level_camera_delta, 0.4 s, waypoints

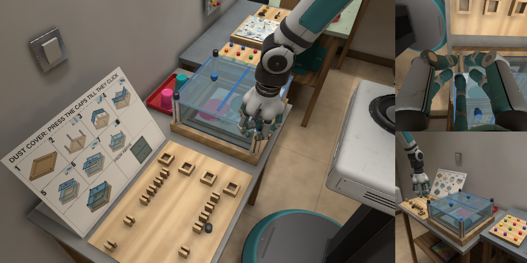R 162 588 548, -4 100 3, -16 -4 99, 30, tips 0 -23 146, 22 -7 146, 13 19 147, -14 19 147, -21 -7 146. Base. Camera 777, 0 73 68, 100 0 0

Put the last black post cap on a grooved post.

R481513466504448502499t500501500i500500500m500500500r500500499l500500500 B500500500
